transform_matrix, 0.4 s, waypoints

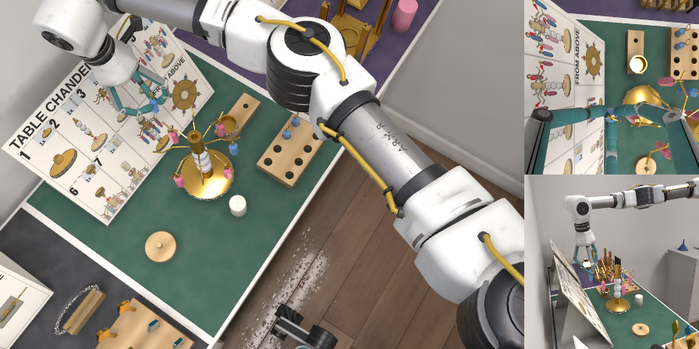R 670 -326 210, -14 -17 -98, -86 51 4, 13, tips 0 -13 198, 10 6 199, -11 6 198. Base. Camera 227 -51 1078, 19 -28 -94, -84 -54 -1
matrix: -0.488 -0.861 -0.141 0.670 -0.845 0.507 -0.172 -0.326 0.219 0.035 -0.975 0.210; gripper: 0.013; thumb: 0.000 -0.013 0.198; index: 0.010 0.006 0.199; middle: -0.011 0.006 0.198
base: 0.000 0.000 0.000

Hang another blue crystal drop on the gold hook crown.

matrix: -0.764 -0.592 -0.254 0.646 -0.561 0.806 -0.192 -0.228 0.318 -0.004 -0.948 0.180; gripper: 0.000; thumb: 0.000 -0.004 0.195; index: -0.001 -0.003 0.194; middle: 0.001 0.000 0.193
